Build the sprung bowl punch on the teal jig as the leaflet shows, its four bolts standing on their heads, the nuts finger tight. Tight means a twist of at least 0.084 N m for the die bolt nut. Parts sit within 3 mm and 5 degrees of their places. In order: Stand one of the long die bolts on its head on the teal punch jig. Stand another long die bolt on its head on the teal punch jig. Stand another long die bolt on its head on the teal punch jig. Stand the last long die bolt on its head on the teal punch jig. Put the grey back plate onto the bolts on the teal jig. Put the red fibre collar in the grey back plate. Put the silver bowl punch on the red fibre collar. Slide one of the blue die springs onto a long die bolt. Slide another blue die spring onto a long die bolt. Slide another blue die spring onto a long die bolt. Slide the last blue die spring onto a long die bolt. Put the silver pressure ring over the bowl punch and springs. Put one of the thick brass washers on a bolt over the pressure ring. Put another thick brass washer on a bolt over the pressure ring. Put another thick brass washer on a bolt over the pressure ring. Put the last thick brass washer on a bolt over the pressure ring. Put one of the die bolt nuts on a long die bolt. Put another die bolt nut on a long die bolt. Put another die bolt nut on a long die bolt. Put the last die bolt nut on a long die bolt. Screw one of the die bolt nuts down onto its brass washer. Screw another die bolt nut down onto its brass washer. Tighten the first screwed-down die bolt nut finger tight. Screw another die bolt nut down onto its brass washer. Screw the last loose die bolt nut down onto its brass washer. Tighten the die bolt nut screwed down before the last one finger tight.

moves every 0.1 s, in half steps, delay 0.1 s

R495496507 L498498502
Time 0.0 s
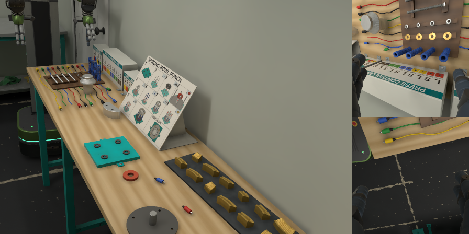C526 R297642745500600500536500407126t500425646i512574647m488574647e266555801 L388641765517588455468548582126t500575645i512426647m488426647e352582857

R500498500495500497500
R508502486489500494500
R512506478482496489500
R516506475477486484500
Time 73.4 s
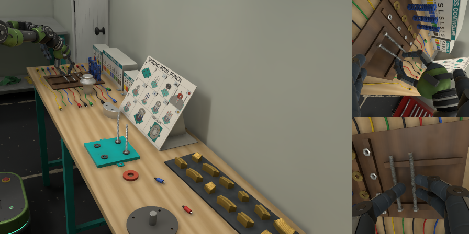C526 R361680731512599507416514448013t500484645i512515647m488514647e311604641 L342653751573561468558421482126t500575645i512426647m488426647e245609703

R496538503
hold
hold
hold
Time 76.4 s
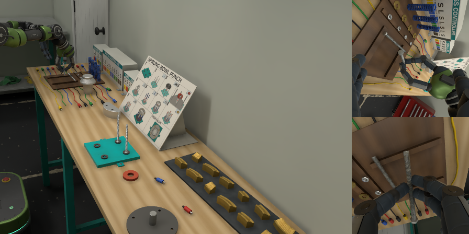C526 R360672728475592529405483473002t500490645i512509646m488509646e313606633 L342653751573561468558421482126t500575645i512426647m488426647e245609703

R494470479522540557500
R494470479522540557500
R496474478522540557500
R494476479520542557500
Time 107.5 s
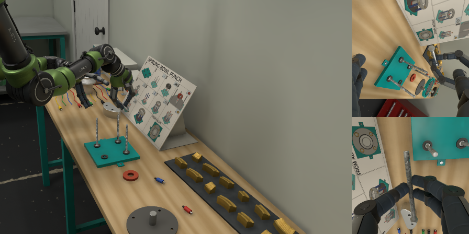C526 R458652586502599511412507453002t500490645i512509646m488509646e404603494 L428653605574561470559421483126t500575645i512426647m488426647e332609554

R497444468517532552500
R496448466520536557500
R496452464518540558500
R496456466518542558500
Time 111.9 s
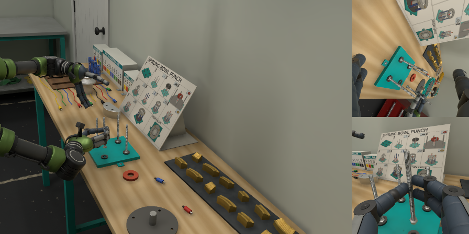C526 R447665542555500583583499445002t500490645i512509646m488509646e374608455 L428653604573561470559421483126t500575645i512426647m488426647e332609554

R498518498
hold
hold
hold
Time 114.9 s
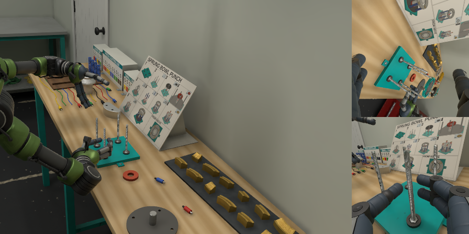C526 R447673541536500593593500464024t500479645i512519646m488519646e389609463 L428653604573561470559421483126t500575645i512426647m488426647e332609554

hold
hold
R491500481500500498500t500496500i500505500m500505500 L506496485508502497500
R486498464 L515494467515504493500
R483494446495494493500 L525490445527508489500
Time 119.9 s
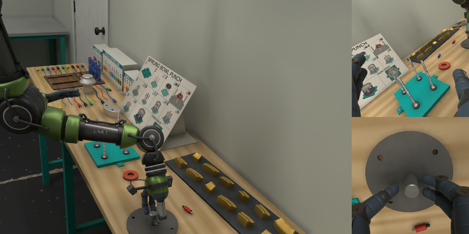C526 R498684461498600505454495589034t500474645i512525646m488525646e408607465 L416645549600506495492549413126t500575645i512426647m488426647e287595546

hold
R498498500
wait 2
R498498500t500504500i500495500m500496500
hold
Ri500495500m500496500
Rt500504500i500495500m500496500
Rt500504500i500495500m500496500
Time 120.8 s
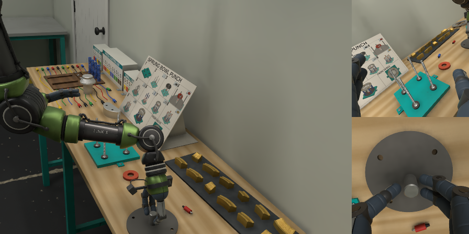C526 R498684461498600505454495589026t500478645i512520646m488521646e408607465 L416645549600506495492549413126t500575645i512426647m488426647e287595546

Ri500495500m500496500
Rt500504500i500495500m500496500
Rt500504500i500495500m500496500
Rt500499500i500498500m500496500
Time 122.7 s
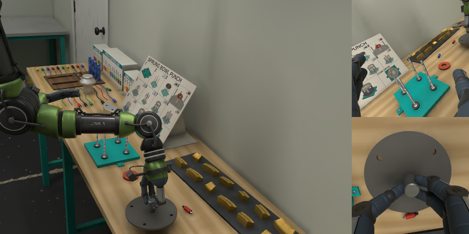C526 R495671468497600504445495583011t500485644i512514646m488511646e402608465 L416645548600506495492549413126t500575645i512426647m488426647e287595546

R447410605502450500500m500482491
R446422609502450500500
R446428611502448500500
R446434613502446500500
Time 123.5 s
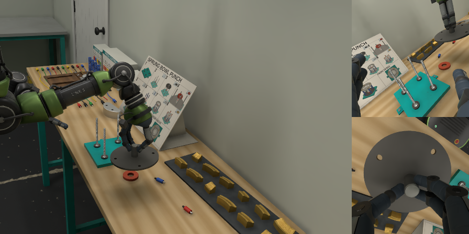C526 R477649506495600501407495536010t500485644i512514646m488511646e392609465 L416645549600506495492549413126t500575645i512426647m488426647e287595546

R440458622502442502500
R440462622502442500500
R440470624502442500500
R440474624502442500500
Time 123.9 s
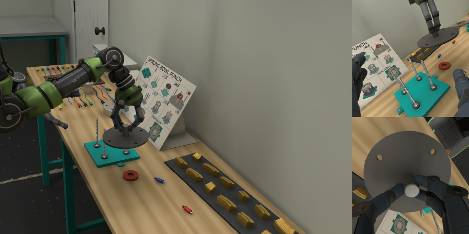C526 R467643527495600500400495502010t500485644i512514646m488511646e394609468 L416645549600506495492549413126t500575645i512426647m488426647e287595546

R438482624502442502500
R438486624500442502500
R443494615500444502500
R449500604502450500500
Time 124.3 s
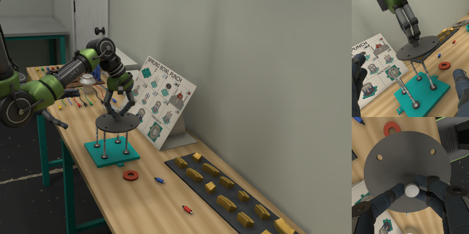C526 R457642548495600497405494468010t500485644i512514646m488511646e397608475 L416645549600506495492549413126t500575645i512426647m488426647e287595546

R462512575502464500500t500523488i500476488
R476520547502478500500
R487518520
hold
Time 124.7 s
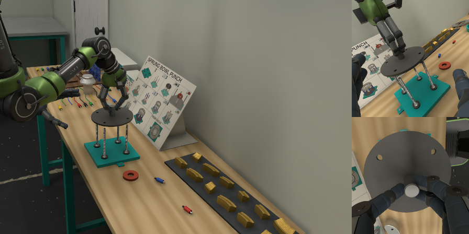C526 R452646558495600497412494453010t500485644i512513646m488511646e397608478 L415645549600506495492549413126t500575645i512426647m488426647e287595546

hold
hold
hold
hold
hold
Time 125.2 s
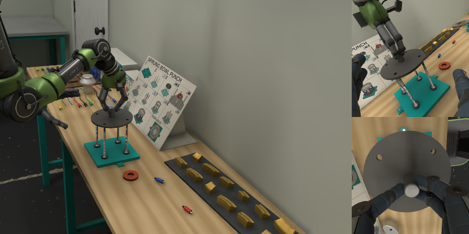C526 R452646558495600497412494452010t500485644i512513646m488511646e397608478 L416645549600506495492549413126t500575645i512426647m488426647e287595546

R500492498500498500500
hold
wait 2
R498500498498502502500
R498506498497502507500
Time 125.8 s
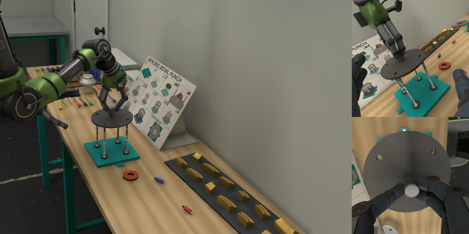C526 R452646558495600497413494452010t500485644i512513646m488511646e398607478 L416645549600506495492549413126t500575645i512426647m488426647e287595546

R498512498495502507500
R498510498497500505500
R498510498
R498506498
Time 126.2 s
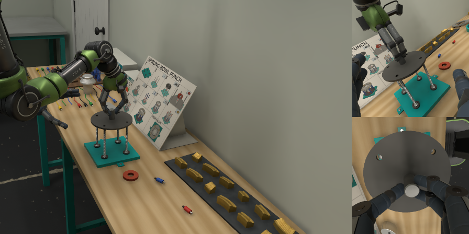C526 R452649558491600495412490453010t500485644i512513646m488511646e398607479 L416645549600506495492549413126t500575645i512426647m488426647e287595546

R498502498
hold
hold
hold
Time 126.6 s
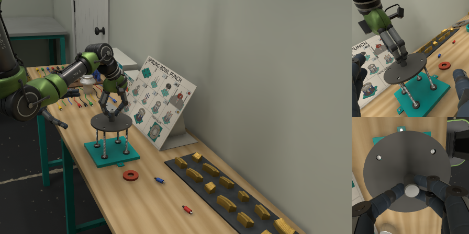C526 R452651558491600495413490453010t500485644i512513646m488511646e398607479 L415645549600506495492549413126t500575645i512426647m488426647e287595546

R498510498
R498526498
R498542498
R498544498
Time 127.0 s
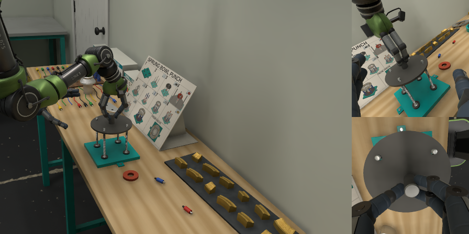C526 R452655558491599495413490452010t500485644i512513646m488511646e398607479 L415645549600506495492549413126t500575645i512426647m488426647e287595546

R498546498
R498546498t500523489i500475487
R500546498
R500546498
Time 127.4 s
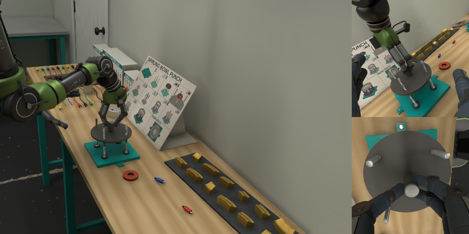C526 R452664559491599495413490452011t500485644i512513646m488511646e398607478 L416645549600506495492549413126t500575645i512426647m488426647e287595546

R500546498
R498546498500500500500
R498544498
R498540498
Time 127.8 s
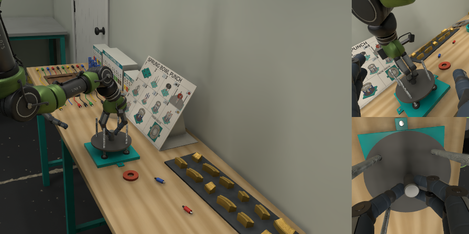C526 R452674559491599495413490452011t500485644i512513646m488511646e398607479 L416645549600506495492549413126t500575645i512426647m488426647e287595546

R498532498
R498522498
hold
R500500498
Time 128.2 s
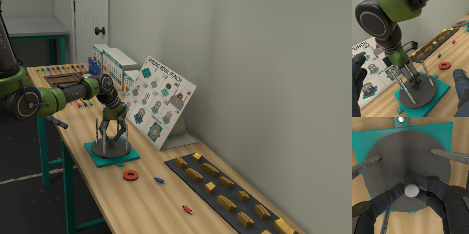C526 R452679558491599495413490452011t500485644i512513646m488511646e398607479 L416645549600506495492549413126t500575645i512426647m488426647e287595546

R500494498
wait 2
R498498498t500512495i500487494m500491496
Rt500499500i500499500m500499500
Rt500498500i500501500m500501500
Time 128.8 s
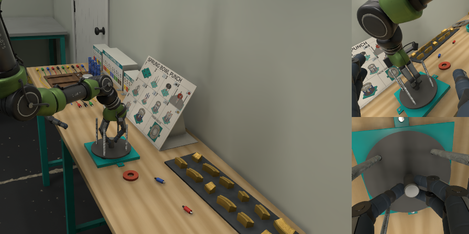C526 R452679558491599495413490452012t500484644i512514647m488511646e398607479 L415645549600506495492549413126t500575645i512426647m488426647e287595546

Rt500498500i500503500m500503500
Rt500497500i500503500m500504500
Rt500492500i500510499m500512500
Rt500490501i500510500m500512501
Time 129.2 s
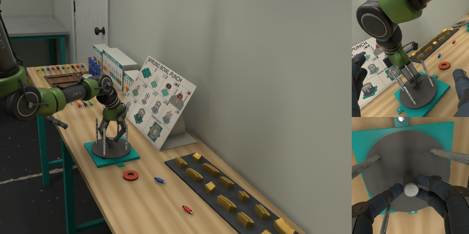C526 R452679559491599495413490452022t500479644i512518647m488516646e398607480 L415645549600506495492549413126t500575645i512426647m488426647e287595546

Rt500494501i500507500
Rt500499501m500504500
Rt500501500
hold
hold
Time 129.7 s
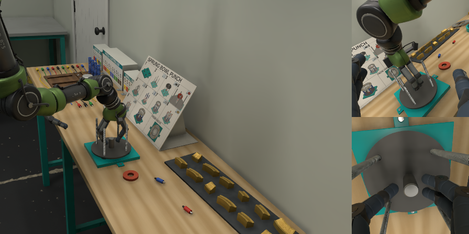C526 R452679558491599495413490452034t500474645i512525647m488525646e398607479 L415645549600506495492549413126t500575645i512426647m488426647e287595546

R500474498t500491500i500509500m500509500 L513492506492500503500
R500448500t500483500i500517500m500517500 L529484515483500505500
R500410500t500484500i500516500m500516500 L549474528471500509500
R502388498i500511500m500511500 L563468536461500511500
R508376488500504500500 L570468543450500515500
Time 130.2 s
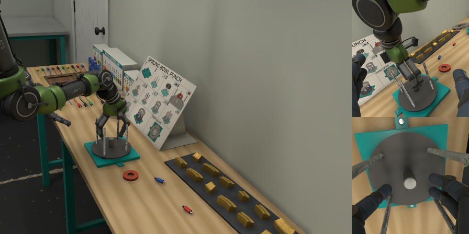C526 R452670559491600495413490453064t500459645i512540647m488540647e398607478 L421643552599509494491539408126t500575645i512426647m488426647e294598543

R518384473500510500500 L569472549440500516500
R535420441502522498500 L556478553434500519500
R553462410501534494500 L542486556432500520500
R565506391501542492500 L522494557432500520500
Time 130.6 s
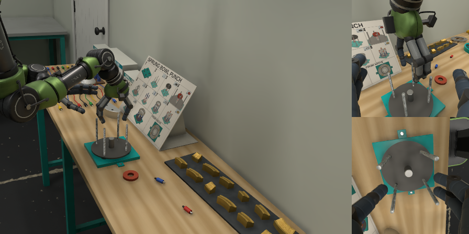C526 R456652553492600497409491459069t500457645i512543647m488543647e397608475 L432638560598516490489504401126t500575645i512426647m488426647e308604544

R565532385501544492500 L505502562432500518500
R563554392501542492500 L488512569432500518500
R560570398503538491500 L475520577436500517500
R553582410501534492500 L467524577444500516500
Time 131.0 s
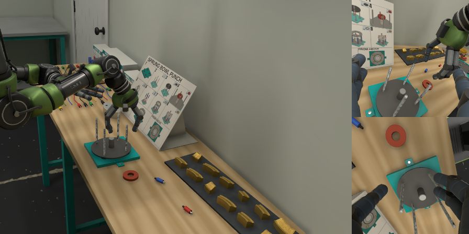C526 R467658534496600499401495483069t500457645i512543647m488543647e394609468 L433639571596522481490463408126t500575645i512426647m488426647e320607546

R547584421501530492500 L464526573452500514500
R533576442501522494500 L467524558463500510500
R520560462499514496500 L475522543475500508500
R507536483 L484512525
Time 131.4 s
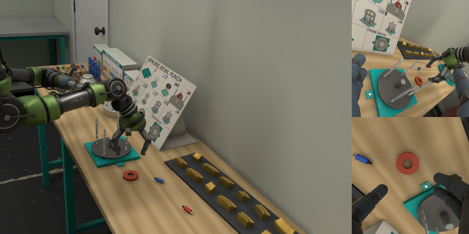C526 R475672522499600500400499500069t500457645i512543647m488543647e392609466 L427644583594523475494439421126t500575645i512426647m488426647e327608549

R501516494500502498500
hold
R498500498
hold
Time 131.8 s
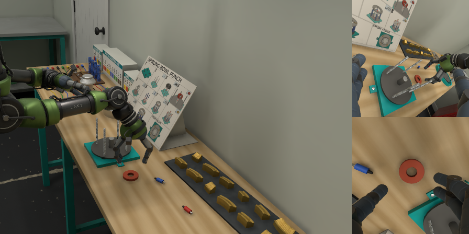C526 R476675521500600500400500502069t500457645i512543647m488543647e392609466 L426645585594524474495436424126t500575645i512426647m488426647e328608550

hold
R498518498
R497538496
R495560497
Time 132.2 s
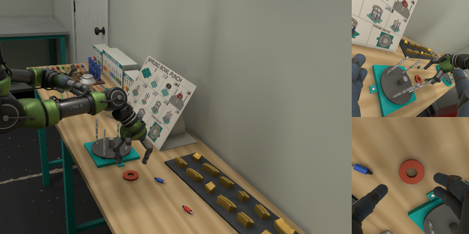C526 R476678520500600500400500502069t500457645i512543647m488543647e392609466 L426645585594524474495436423126t500575645i512426647m488426647e328608550

R495568497500502500500
R497562496
R498548498
R498528498
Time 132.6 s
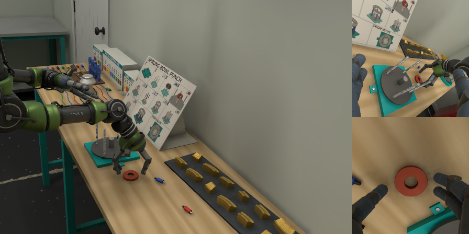C526 R476689520500600500400500503069t500457645i512543647m488543647e394609467 L426645585594524474495436423126t500575645i512426647m488426647e328608550

hold
hold
hold
hold
Rt500504500i500496500m500496500
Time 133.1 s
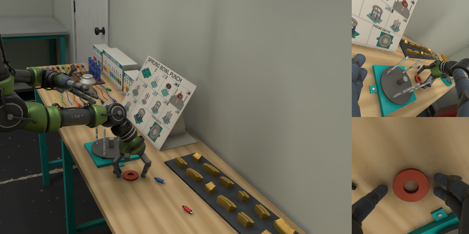C526 R475690520500600500400500502069t500457645i512543647m488543647e394609468 L426645585594524474495436423126t500575645i512426647m488426647e328608550

Rt500505500i500495500m500495500
Rt500505500m500495500
Rt500505500i500495500m500495500
Rt500505500i500495500m500495500
Rt500505500i500495500m500495500
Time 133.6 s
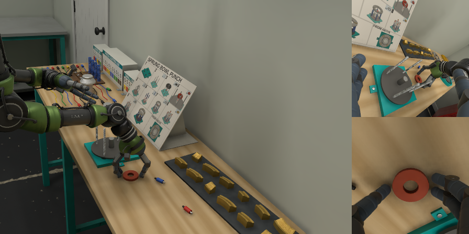C526 R475690520500600500400500503058t500463645i512538647m488537647e394609468 L426645585594524474495436423126t500575645i512426647m488426647e328608550

Rt500505500i500495500m500495500
Rt500505500i500495500m500495500
Rt500499500i500495500m500499500
Rt500501500i500499500
Rt500504499i500498499m500497499
Rt500509498i500496499m500494499
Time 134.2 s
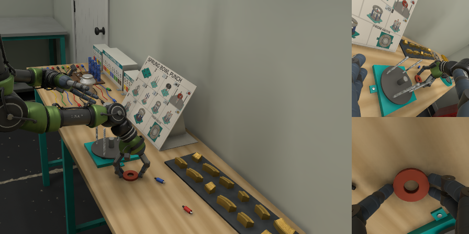C526 R475690520500600500400500503051t500466645i512534647m488534647e394609468 L426645585594524474495436423126t500575645i512426647m488426647e328608550

Rt500510498i500494499m500493499
hold
Ri500493499m500492499
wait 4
R500500498
hold
hold
R500478500
R498452502500498498500
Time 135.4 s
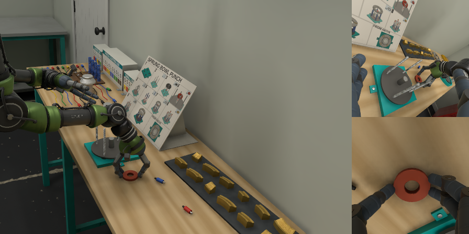C526 R475690520500600500400500503049t500468645i512534646m488534646e394609467 L426645585594524474495436423126t500575645i512426647m488426647e328608550

R492418512500494498500
R482396523500490500500
R473384541500484500500
R464382553500478500500
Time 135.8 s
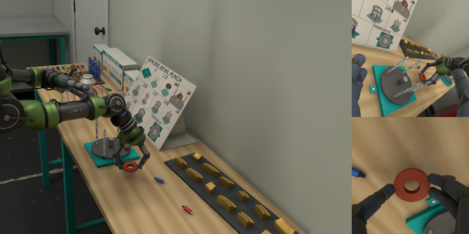C526 R474677522500600500400500499049t500468645i512534646m488534646e392609466 L426645585594524474495436423126t500575645i512426647m488426647e328608550

R458388564500474500500
R455394571500470500500 L500500500498500500500
R449406580500468500500
R444418589500464500500
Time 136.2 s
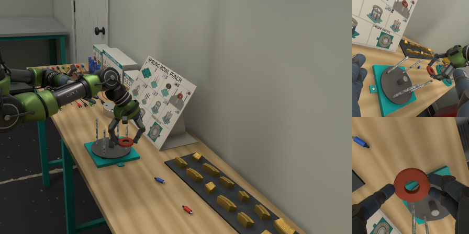C526 R467658534501600500401501483049t500468645i512534646m488534646e392609467 L426645585594524474495436424126t500575645i512426647m488426647e328608550

R438442598500460500500
R434470603500458502500
R441516593500464502500
R452558575500470502500
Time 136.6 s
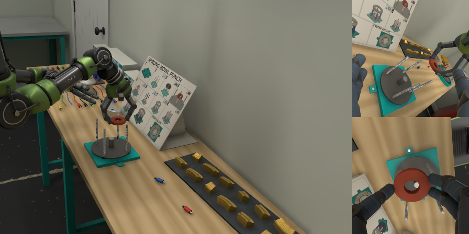C526 R457649550501600500408501461049t500468645i512534646m488534646e395608473 L426645585594524474495435424126t500575645i512426647m488426647e328608550

R469592544
R485606519
R494596503502498500500
R498574498
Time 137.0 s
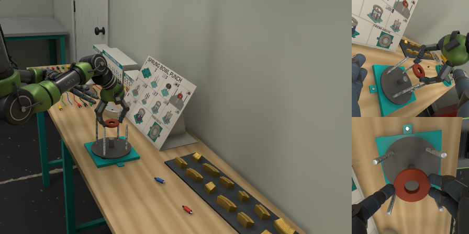C526 R452664558500600499412500452049t500468645i512534646m488534646e395608474 L426645586594524474495435424126t500575645i512426647m488426647e328608550

R497542496
hold
hold
R500500498
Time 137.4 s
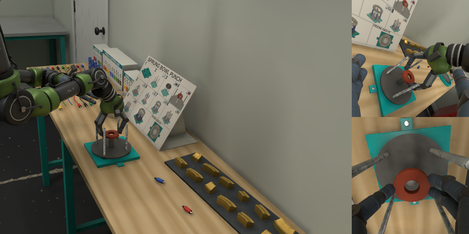C526 R452671558501600500412501452049t500468645i512534646m488534646e395608474 L426645585594524474495435424126t500575645i512426647m488426647e328608550

hold
hold
R500506498500500502500
R500514498
R500520498
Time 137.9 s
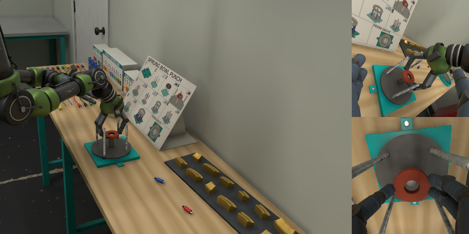C526 R452672558500600500412500452049t500468645i512534646m488534646e395608474 L426645585594524474495435424126t500575645i512426647m488426647e328608550

R500520500
R500526500
R500534498
R500538498
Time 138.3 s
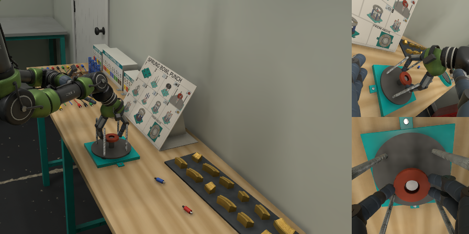C526 R452676558500600500412500452049t500468645i512534646m488534646e396608475 L426645585594524474495435424126t500575645i512426647m488426647e328608550

R500538498
R498532498500500500500
R498526498
hold
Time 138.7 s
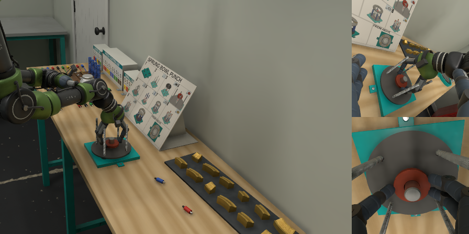C526 R453683558500600500412500452049t500468645i512534646m488534646e396608476 L426645585594524474495435424126t500575645i512426647m488426647e328608550

hold
hold
Rt500506499i500495499m500494499
Rt500502500i500498500m500498500
Rt500499500i500501500m500501500
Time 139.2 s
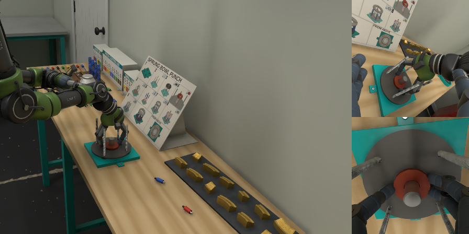C526 R452684558499600500412499452049t500468645i512534646m488534646e396608476 L426645585594524474495435424126t500575645i512426647m488426647e328608550

Rt500498500i500502500m500502500
Rt500497500i500504500m500504500
Rt500496500i500505500m500505500
Rt500493500i500507500m500507500
Rm500507500
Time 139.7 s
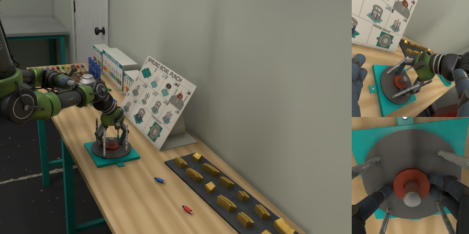C526 R452684558500600500412499452057t500464645i512538646m488538646e396608476 L426645585594524474495435424126t500575645i512426647m488426647e328608550

Ri500505500m500506500
Ri500502500m500505500
Rm500503500
Ri500499500
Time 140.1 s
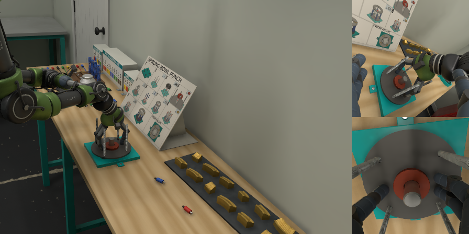C526 R452684558500600500412499452067t500459645i512542646m488543646e396608476 L426645585594524474495435424126t500575645i512426647m488426647e328608550

Rm500499500
Rm500497500
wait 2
R500480498t500492500i500507500m500506500 L493498515499494504500t500492500i500509500m500509500
R500456498m500507500 L488498535494488511500t500488500i500512500m500512500
R500424498i500505500m500505500 L479498565490480522500t500489500i500511500m500511500
R498400498i500501500m500501500 L474498586487472529500t500489500i500511500m500511500
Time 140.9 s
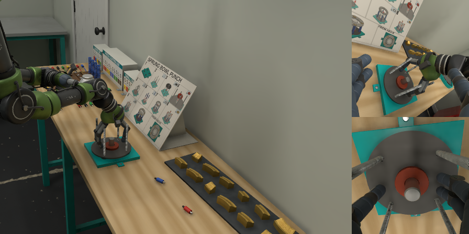C526 R453678558500600500412500452080t500452645i512548646m488548646e396608475 L425645591593528478503433426110t500564646i512437647m488437647e328608549

R498384500 L468498607484466535500t500489500i500511500m500511500
R497378496 L465498618480462540500t500489500i500511500m500511500
R498390476504506501500 L463500626479460542500t500489500i500511500m500511500
R499406447511514502500 L463500628479458544500t500489500i500511500m500511500
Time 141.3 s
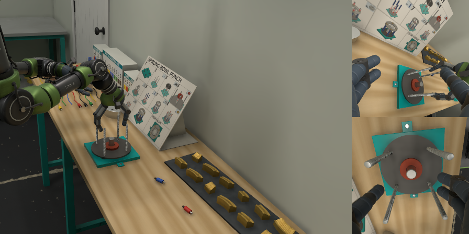C526 R452658558500600501412500452080t500451645i512548646m488548646e395608474 L419646611588547493533430437084t500552646i512450647m488450647e331608550

R498432415519526505500 L463502628479458544500t500497500i500502500m500502500
R497452391525532506500 L465502628481458544500t500487499i500510500m500510500
R497468375530538507500 L465504626481458542500t500500499i500501500m500501500
R496478373532538507500 L465504628481458542500t500488499i500510499m500510499
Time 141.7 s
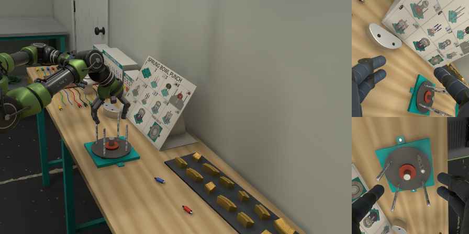C526 R452648542498599514405503468080t500451645i512548646m488548646e386609459 L413647633573568505563436457065t500541645i512459647m488459647e334609557

R496484381529536505500 L465506628479458544500t500502500i500499500m500499500
R496490397525532504500 L466510630479460544500i500499500m500499500
R498494419519526503500 L466512632481460544500
R498498443514518502500 L466512632481460544500
